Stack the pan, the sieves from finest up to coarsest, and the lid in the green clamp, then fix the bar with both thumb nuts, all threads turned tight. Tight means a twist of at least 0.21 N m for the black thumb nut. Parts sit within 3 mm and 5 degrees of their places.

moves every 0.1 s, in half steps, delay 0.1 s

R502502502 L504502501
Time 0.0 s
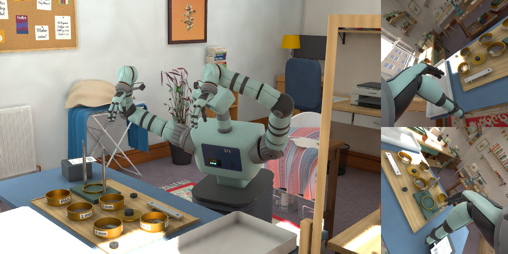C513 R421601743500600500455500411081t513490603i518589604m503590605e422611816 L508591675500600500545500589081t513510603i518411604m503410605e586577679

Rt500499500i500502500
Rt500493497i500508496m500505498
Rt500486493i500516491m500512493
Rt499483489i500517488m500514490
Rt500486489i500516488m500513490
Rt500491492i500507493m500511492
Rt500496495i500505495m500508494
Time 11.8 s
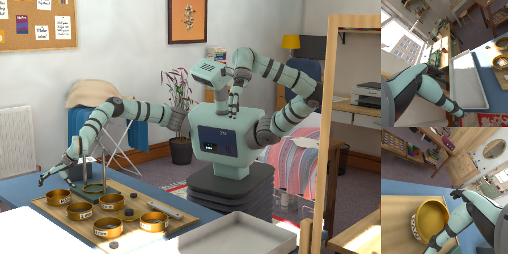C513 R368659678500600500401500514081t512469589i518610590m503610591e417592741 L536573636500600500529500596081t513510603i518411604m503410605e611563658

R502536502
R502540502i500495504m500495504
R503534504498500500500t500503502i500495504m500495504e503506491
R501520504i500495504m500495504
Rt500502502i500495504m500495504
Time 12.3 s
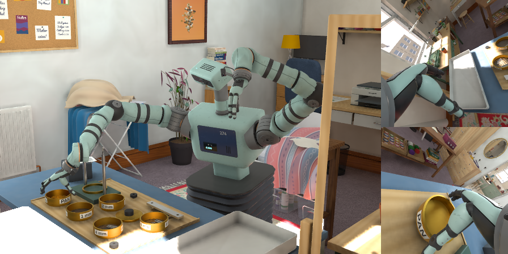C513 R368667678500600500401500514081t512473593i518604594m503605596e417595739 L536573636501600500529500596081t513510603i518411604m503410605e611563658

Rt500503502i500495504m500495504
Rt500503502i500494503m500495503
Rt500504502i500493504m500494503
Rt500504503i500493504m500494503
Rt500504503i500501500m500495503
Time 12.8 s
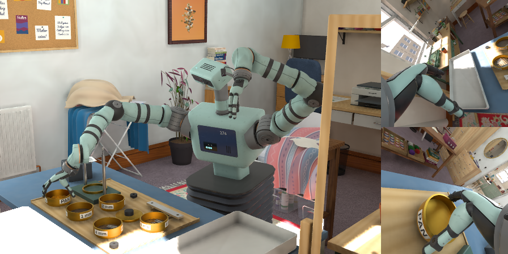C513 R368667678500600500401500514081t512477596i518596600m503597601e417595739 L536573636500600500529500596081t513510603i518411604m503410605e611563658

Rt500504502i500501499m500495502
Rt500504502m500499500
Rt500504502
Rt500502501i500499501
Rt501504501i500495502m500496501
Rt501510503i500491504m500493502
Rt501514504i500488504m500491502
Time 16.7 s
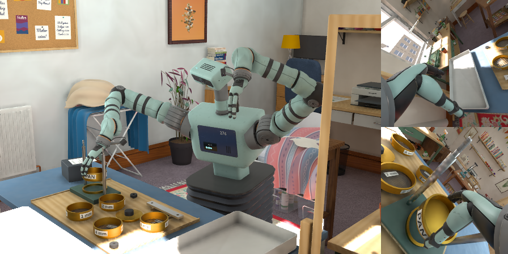C513 R401651700495600493439491421081t513485601i518594601m504593604e415588792 L536573636501600500529500596081t513510603i518411604m503410605e611563658

hold
R502500502500500500500
hold
hold
R500514500502500502500
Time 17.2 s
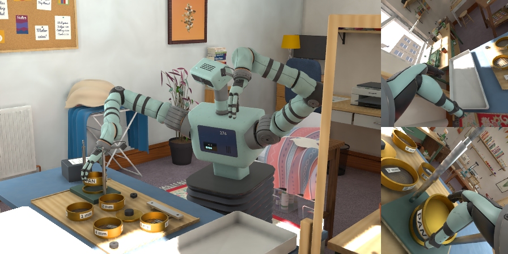C513 R401654700495600493439492421081t512485601i518594601m504593604e415588792 L536573636500600500529500596081t513510603i518411604m503410605e611563658

R500526498503502504500
R502526500
R502518502500500502500
R505510503t500511503i499491503m500490502
R505506505502500500500
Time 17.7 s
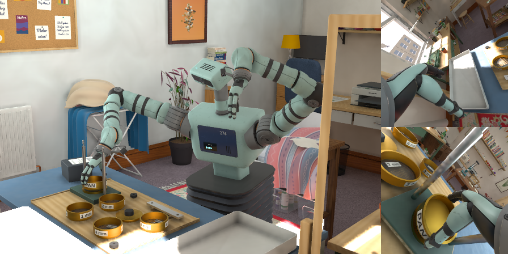C513 R400659700493600495439492422081t512485601i518594601m504593604e414589789 L536573636501600500529500596081t513510603i518411604m503410605e611563658

R502506502507500495500
R499508496512500490500
R499508496511500492500
R502508498
R502506502
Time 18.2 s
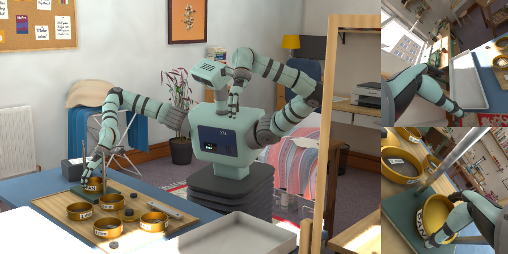C513 R401661700499600502439501421081t513485601i518594601m504593604e413588786 L536573636501600500529500596081t513510603i518411604m503410605e611563658

hold
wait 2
Rt500508502i499494502m500492501
Rt500503501i500498501m500497501
R500500500t500499500i500501500m500501500
Rt500498499i500501499m500501499
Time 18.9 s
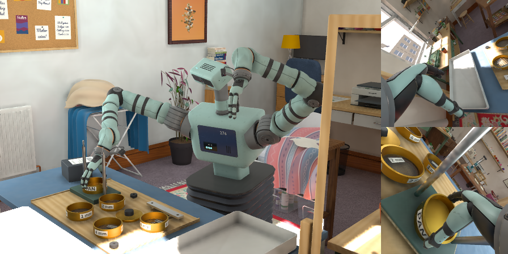C513 R401662700498600502438501421081t513485601i518595601m503593604e413588785 L536573636500600500529500596081t513510603i518411604m503410605e611563658

Rt500498499i500501499m500502499
R502498502t499498498i500502498m500502498
R504478501t500496497i500506496m500507495
R502454502t500491494i500511492m500512491
R502426502t498488491i500512491m500514488
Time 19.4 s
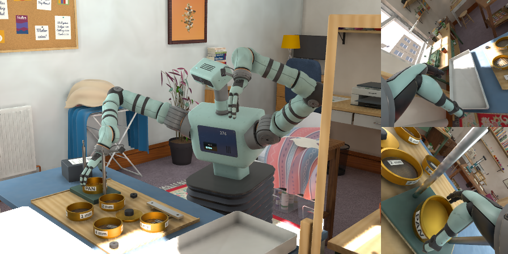C513 R401658700498600502438501421081t513480598i518599598m503598601e413588786 L536573636501600500529500596081t513510603i518411604m503410605e611563658

R502408502t500491492m500510491
R502398500t501496495m500505495
R502396500t501498497m500502499
R502396500
R502396498e511468492
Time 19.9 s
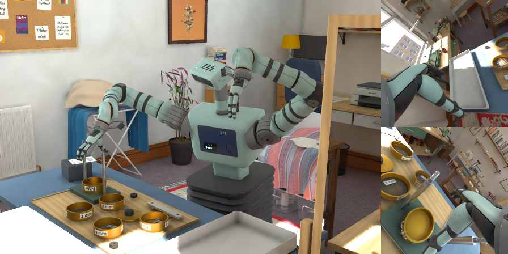C513 R401631700498600502438500421081t513469589i518610590m503611591e416585792 L536573636501600500529500596081t513510603i518411604m503410605e611563658

R501400484500506500500e509460472
R499408464500512500500e507454448
R498440433500520500500e509446417
R498470409500528502500
R495492397498532502500
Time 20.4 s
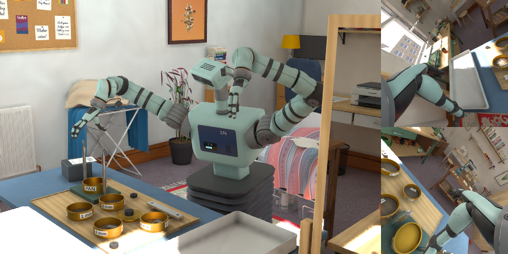C513 R400608689500600502430501429081t512469589i518610590m503611591e418575782 L536573636501600500529500596081t513510603i518411604m503410605e611563658

R495500393498532502500
R495504395498532502500
R495506397496534503500
R497518403496534503500
R496534413496536503500
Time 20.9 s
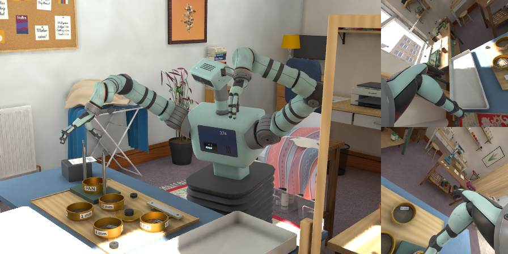C513 R398608659500600502411502454081t512469589i518610590m503611591e426568748 L536573636500600500529500596081t513510603i518411604m503410605e611563658

R496556434496536503500
R498576454496536503500e539540416
R498594476496534503500e527540438
R499604492498534502500
R498608502498534502500
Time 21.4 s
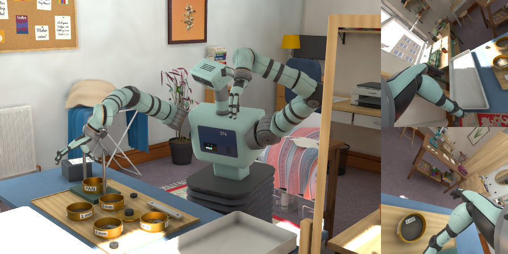C513 R398626645501600501401501486081t512469589i518610590m503611591e436577724 L537573635500600500529500596081t513510603i518411604m503410605e611563658

R499610504498532502500
R501606504498528500500
R501598504498522500500
R501576504500514500500
R501552504500506500500
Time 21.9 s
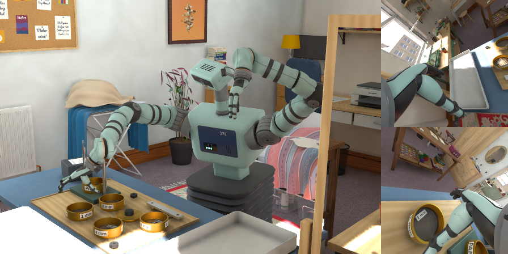C513 R397654645500600500401500512081t512469589i518610590m503611591e438592714 L536573636500600500529500596081t513510603i518411604m503410605e611563658

R501526504
hold
R503502504
hold
R501504504t500503503i500497503m500497503
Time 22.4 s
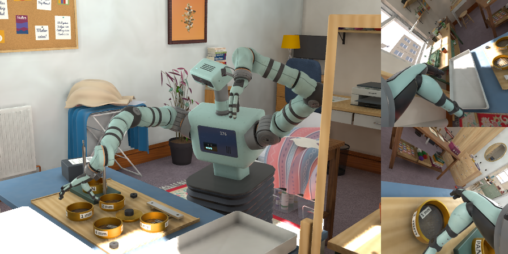C513 R397659645500600500401500514081t512469589i518610590m503611591e438596713 L537573636500600500529500596081t513510603i518411604m503410605e611563658

R501518504t500505505i500495504m500495504
R501534504m500494504
R501538504500500502500i500495504m500494504
R501534504t500502502i500496504m500495504
R501520504i500496503m500495503
